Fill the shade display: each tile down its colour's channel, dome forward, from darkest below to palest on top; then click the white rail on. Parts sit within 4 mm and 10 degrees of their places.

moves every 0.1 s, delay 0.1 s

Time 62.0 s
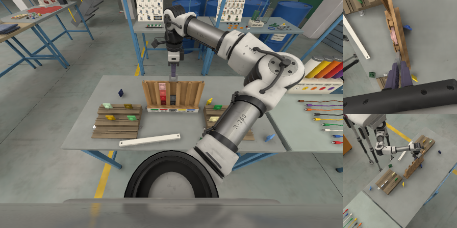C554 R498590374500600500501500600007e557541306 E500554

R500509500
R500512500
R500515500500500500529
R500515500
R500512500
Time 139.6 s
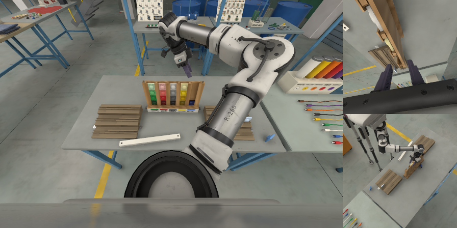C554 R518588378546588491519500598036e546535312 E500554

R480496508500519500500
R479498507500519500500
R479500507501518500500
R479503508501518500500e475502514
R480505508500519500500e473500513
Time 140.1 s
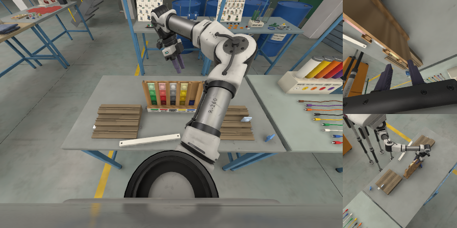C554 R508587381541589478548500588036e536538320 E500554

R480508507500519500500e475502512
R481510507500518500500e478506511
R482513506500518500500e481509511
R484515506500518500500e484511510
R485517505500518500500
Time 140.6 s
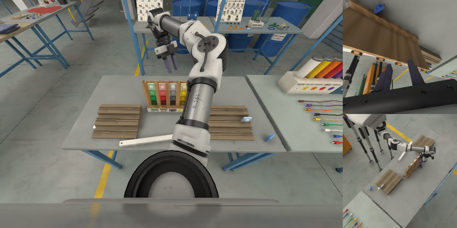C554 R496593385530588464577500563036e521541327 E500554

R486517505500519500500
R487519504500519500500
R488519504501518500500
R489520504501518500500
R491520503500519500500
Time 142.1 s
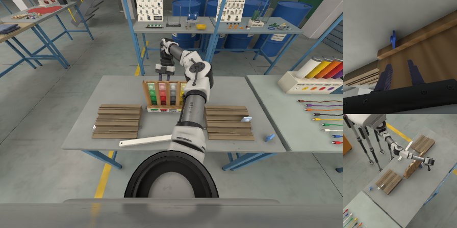C554 R482625390485588456595500468036e522562332 E500554

R497526502500517501500
R497529502500515500500
R498527501500510500500
R499521500
R500512500500501500500
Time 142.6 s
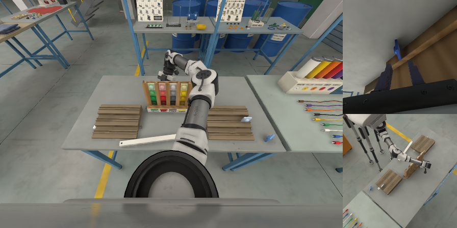C554 R480640391473588461582500442036e528570330 E500554

hold
hold
hold
R499507500501500500500
R499514499
R500518498
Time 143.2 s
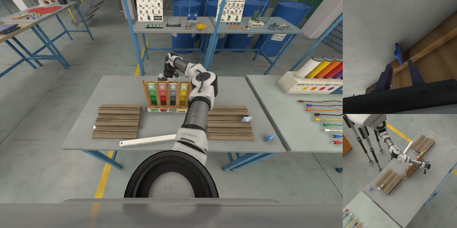C554 R480643391473588462582500442036e528571330 E500554

R500516499500500500464
R499511500
R500505500
R500502500
R500500500
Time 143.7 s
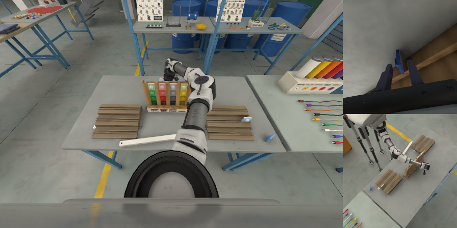C554 R480649390473588462582500442027e528574331 E500554

hold
hold
hold
R500488500
R500475500
R500466500
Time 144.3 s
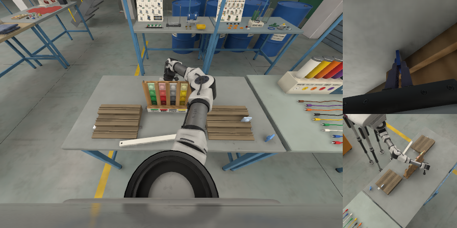C554 R480648390473588462582500442007e528573330 E500554

R500462499
R501454500501500499500e504472496
R501448501502500498500e502467495
R501445501505500496500e502460492
R501447501509499493500e504458489
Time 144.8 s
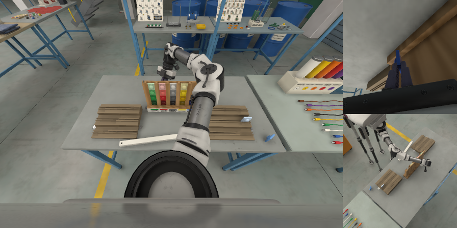C554 R480625391474590464581500442007e530559329 E500554

R504452501512496492500
R507459500512492492500
R509468499509487494500
R509477498506483496500e503489494
R508484497504482498500e505499497
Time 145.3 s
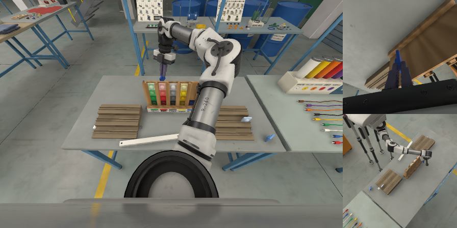C554 R483601391489597480588500452007e533540322 E500554

R509487497503481499500e505499497
R510487497502481499500e504496496
R509487496502481499500
R509489496502481500500
R511490496501481500500
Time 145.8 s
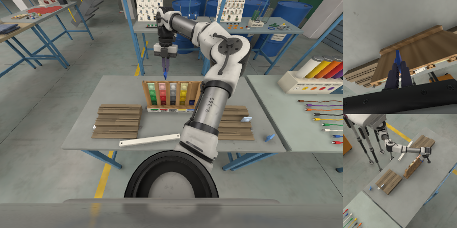C554 R488593389497599484599500485007e535538320 E500554

R512490495500481500500
R511490494499481500500
R512491494499481499500
R513492494498482499500
R513492494497482499500
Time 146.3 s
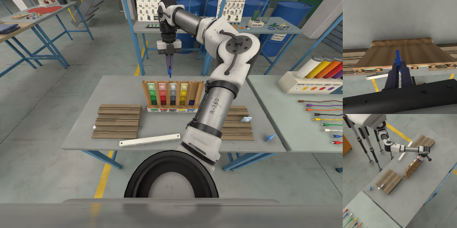C554 R495588386504599484597500524007e539536317 E500554

R513493494497481499500
R514494494497481498500
R514495493496482498500
R514495493496482498500
R515495494496481497500
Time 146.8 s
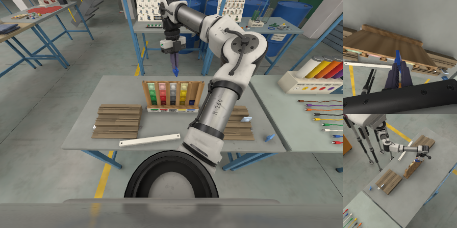C554 R501584383512597481585500553007e540535316 E500554

R515496494496481497500
R515497494496482496500
R515497494496482496500
R515498494497482495500
R515498494497482495500
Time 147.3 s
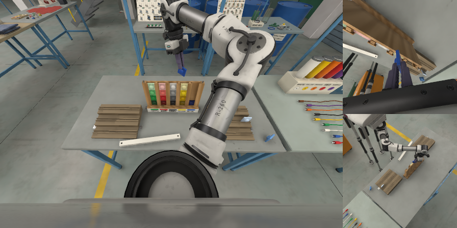C554 R509582380525595480562500579007e542534314 E500554

R515499494497482496500
R515500495498482496500
R515501495498481496500
R516501494498481495500
R517503494499482495500
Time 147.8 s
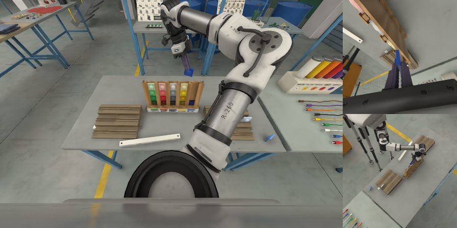C554 R517582377538592487532500595007e546531309 E500554

R518507494500483496500
R519511493499485497500
R514514495499489498500
R508516497500494499500
R504510498
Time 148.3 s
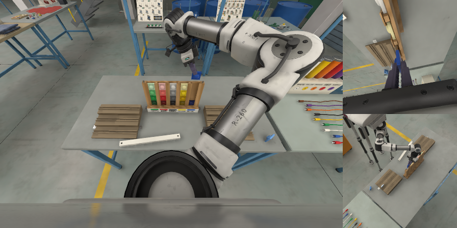C554 R527587374547589499502500600007e555531302 E500554

R501504499
R500500500
hold
hold
R500504501
R500509501
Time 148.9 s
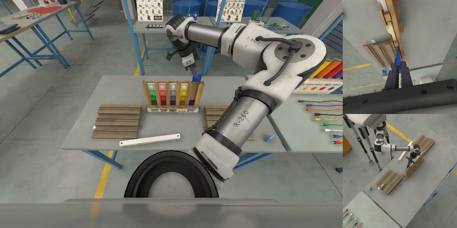C554 R527589374547588500501500600007e555532301 E500554

R500513501
R500514500500500499529
R500515500
R500515500
R500510500
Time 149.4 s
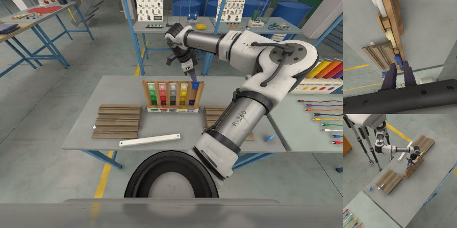C554 R527597374547588500501500600024e556534303 E500554

hold
hold
R500500500
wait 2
R502492499
R506484496500501501500
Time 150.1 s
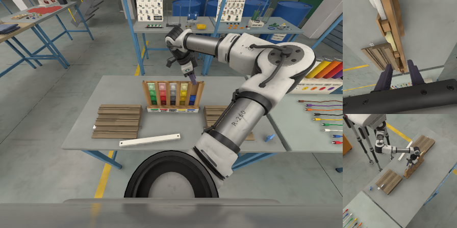C554 R527598374547588500501500600036e556535303 E500554

R519482489500506502500
R532485482500512502500
R541493476500520504500
R545501473501526505500
R546507473502529505500
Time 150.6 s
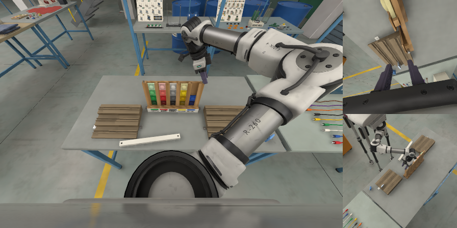C554 R545592364540591488529500596036e564532291 E500554

R544510473502530505500
R544513474503531505500
R544514475503531505500
R543516475504530504500
R543517476505530504500
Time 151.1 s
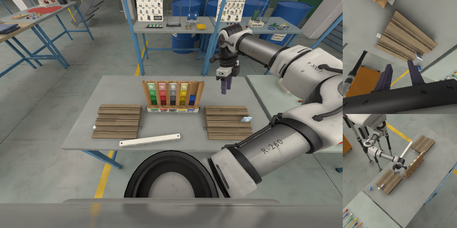C554 R566598352523594476572500569036e573536279 E500554

R543517476505530503500
R543518477505530502500
R542519478505529502500
R542519478506529502500
R543520478506530500500
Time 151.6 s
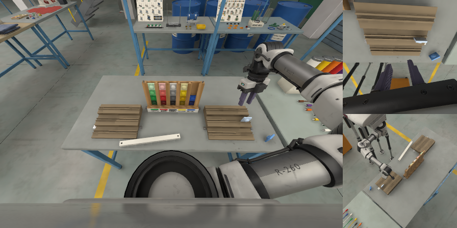C554 R589607340504597478598500521036e581542263 E500554

R543521478506530500500
R542522479506530499500
R542523479506530498500
R543523480505530498500
R543524480505529497500
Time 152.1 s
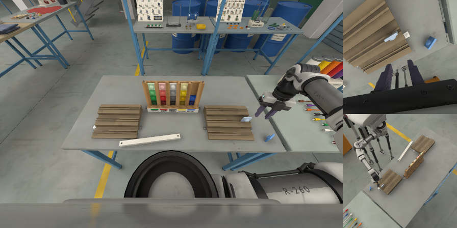C554 R612619328496599489594500465036e585550250 E500554

R542526480505529496500
R541528480505529496500
R539529482504526496500
R534529484503520497500
R522526489501511498500
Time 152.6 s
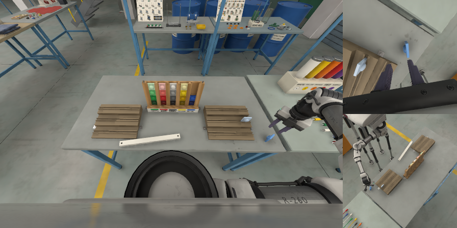C554 R636636318499600500562501421036e587561243 E500554

R511520495501504499500
R504511499500501499500
hold
hold
hold
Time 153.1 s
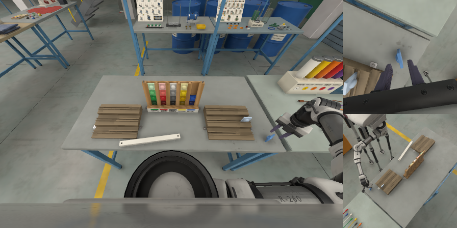C554 R639641316500600500558500419036e587564244 E500554

R500507500
R500514499
R499518499
R500517500501499500464
R500512500
R500506500500500500500
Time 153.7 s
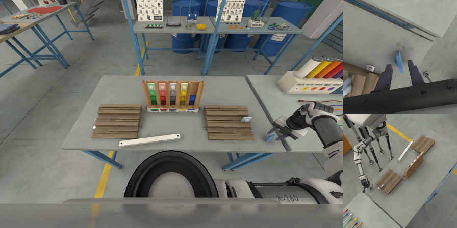C554 R639648316500600500559500419036e587567244 E500554

hold
hold
hold
hold
hold
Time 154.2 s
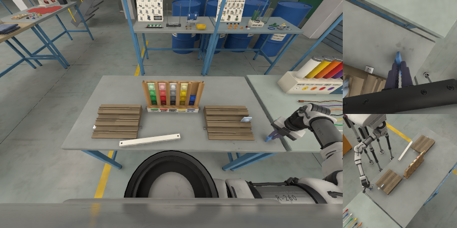C554 R639649316500600500559500419007e587568244 E500554

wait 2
R500492500
R497483501
R488474506500497500500
R477469512500492500500
R468466518500483500500
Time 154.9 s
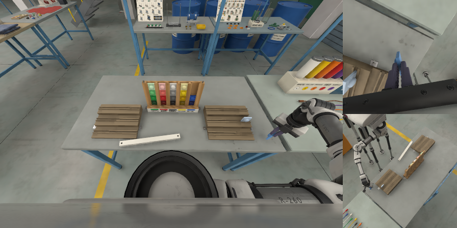C554 R634639319500600501563500423007e587562242 E500554

R463467520500474500500
R461469521499470500500
R460471521499470501500
R459472522500470501500
R458473523500469501500
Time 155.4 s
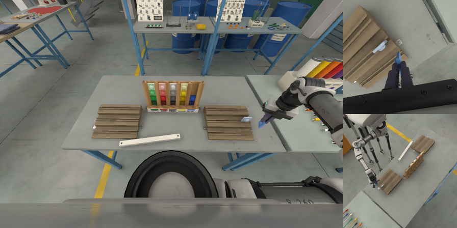C554 R613623329500600500594500465007e585552243 E500554

R458474523500469500500
R458474523500470500500
R458474523500470501500
R457475523500469501500
R458476523500469500500
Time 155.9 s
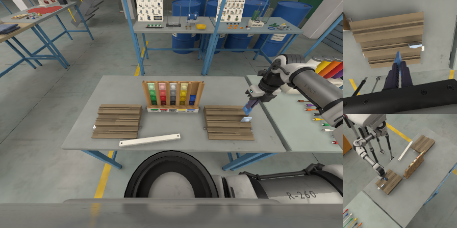C554 R590609342500600500598500522007e583545251 E500554

R457477524500470500500
R457478524500470500500
R456478524500470500500
R456478524500470500500
R456479524500469501500
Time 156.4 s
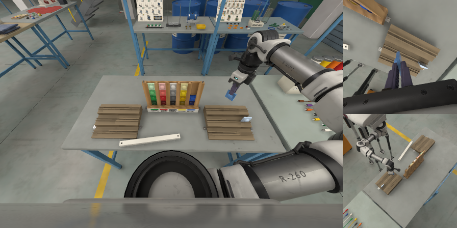C554 R569598353501600500575499567007e581542261 E500554

R456480524500469501500
R456482524500470500500
R455483525500470500500
R454485525500471500500
R455490524500474500500
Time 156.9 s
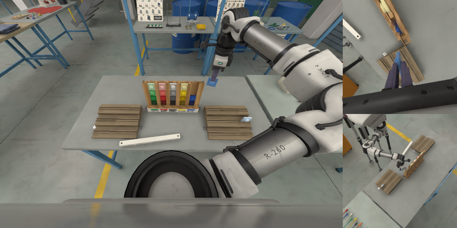C554 R542587367500600500521500598007e573540282 E500554

R460496522500479500500
R472505515500488500500
R485511508501496500500
R494509503
hold
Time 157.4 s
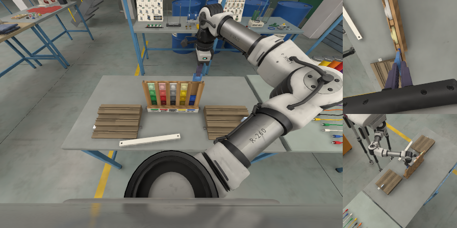C554 R529588374500600500501500600007e568541292 E500554

hold
hold
R500505500499500500500
R500510500
R500514501
R501515500500499500529
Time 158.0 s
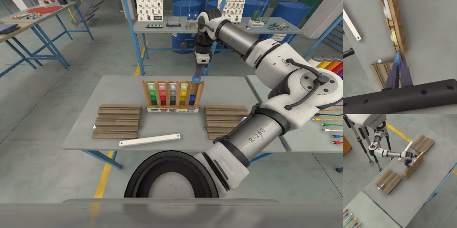C554 R529592374500600500501500600007e568543292 E500554

R500517500
R500517500
R500511500
R500504500
hold
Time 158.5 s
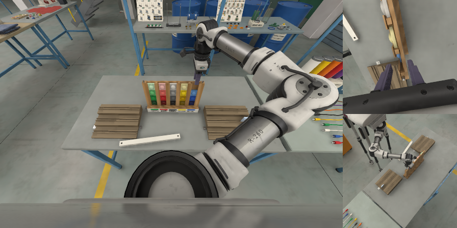C554 R529599374500600500500500600036e570546293 E500554

hold
R503493499
R509486496
R524487490
R539492484
R549500481
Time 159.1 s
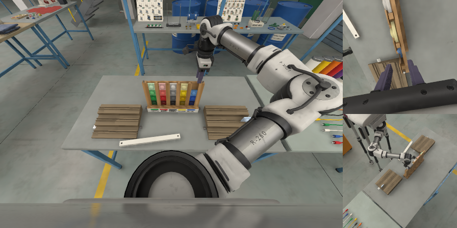C554 R536595371500600500500500600036e573545286 E500554

R551506480
R551511479
R551514479
R551516479
R550518480
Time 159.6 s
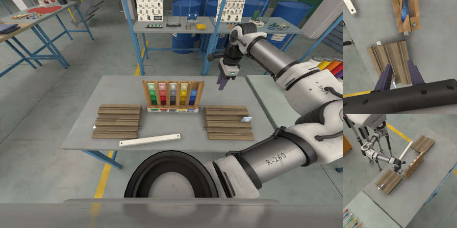C554 R564599360500600500500500600036e581550270 E500554

R549520481
R549521481
R548523481
R547526481
R545529482
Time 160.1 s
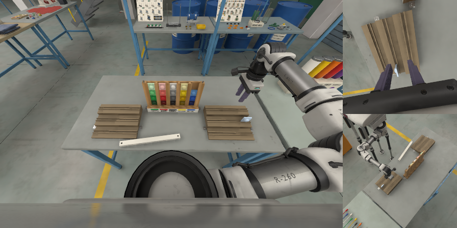C554 R590611350500600500500500600036e585557259 E500554

R542532483
R536535485
R530537488
R518531493
R507523497501501500500
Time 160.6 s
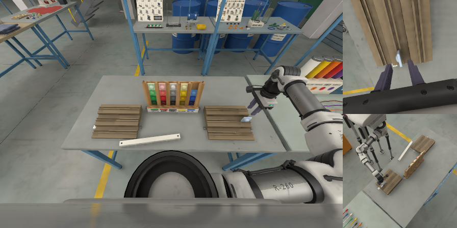C554 R610629343500600499500501600036e587567255 E500554

R502511500
R501504500
hold
hold
R499506500
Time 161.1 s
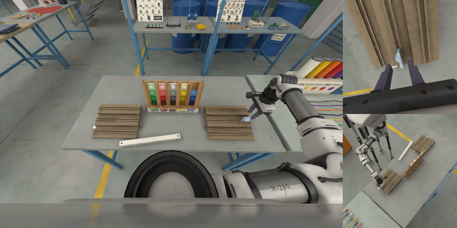C554 R611633342500600500501500600036e587569254 E500554

R499514500
R500518500
R500516501500500500464
R500511500
R500505500
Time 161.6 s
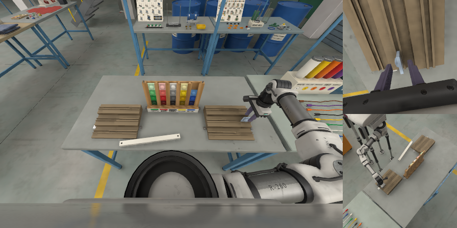C554 R610641342500600500501500600033e587572255 E500554

hold
R500500500
hold
hold
R500493500
R498484501
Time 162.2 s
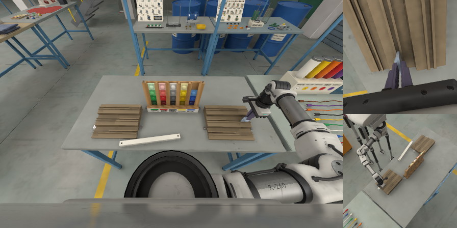C554 R610641342500600500501500600007e587572255 E500554

R492472503
R484463506
R475459510
R467460513
R462462515
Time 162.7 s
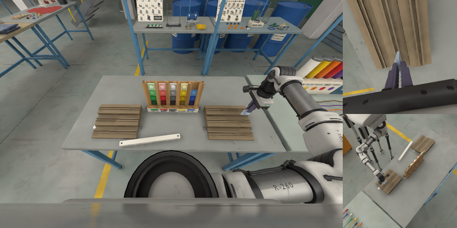C554 R600621346500600500501500600007e586562256 E500554

R461464516
R459467516
R458469517
R457470517
R456471518
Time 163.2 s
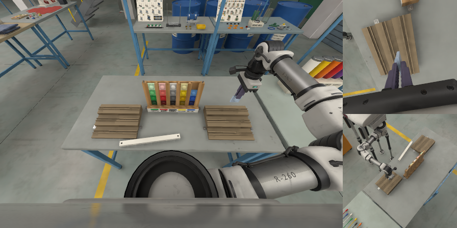C554 R578603355500600500501500600007e583552264 E500554

R455473518
R454474519
R453476519
R453477519
R453480519
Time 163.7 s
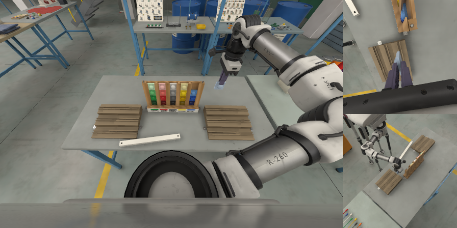C554 R555591364500600500501500600007e578545274 E500554

R452484519
R453490519
R457497518
R471507512
R486513506
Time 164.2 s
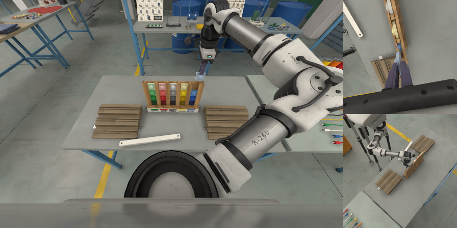C554 R530586373500600500501500600007e568540291 E500554

R496510502500500500500
hold
hold
hold
R500505499
R500510499
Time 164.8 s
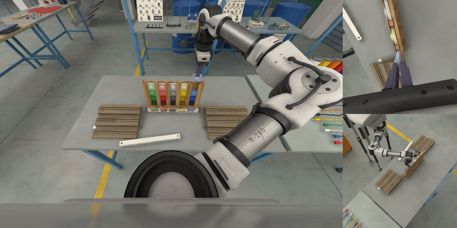C554 R529589374500600500501500600007e568542292 E500554

R500514500
R500515500500499500529
R500517500
R500517500500500500500
R500511500
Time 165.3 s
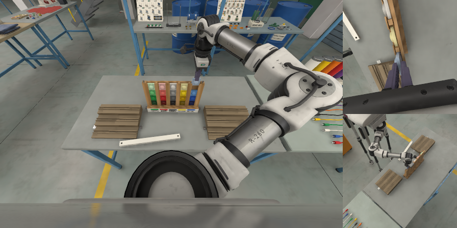C554 R529597374500600500500500600020e570546292 E500554

R500504500
hold
hold
R499492499500500500520
R496485496
